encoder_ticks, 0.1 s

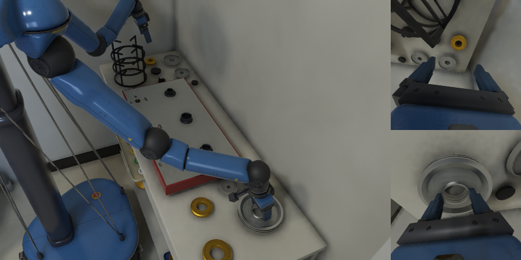R joints 35 40 48 8 -76 -37, 605 -547 38, 25 0 -97, 0 100 0, 63. L joints 39 31 89 9 -108 -35, 534 535 174, 25 0 -97, 0 100 0, 94. Torso joints 675. Base. Camera 108 -1037 1007, 31 66 -68, 92 -40 4
2449,2499,2598,2144,1179,1631,63,2487,2396,3061,2153,819,1653,94,675,0,0,2048

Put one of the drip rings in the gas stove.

2448,2499,2599,2144,1178,1632,53,2487,2396,3061,2153,819,1653,94,675,0,0,2048
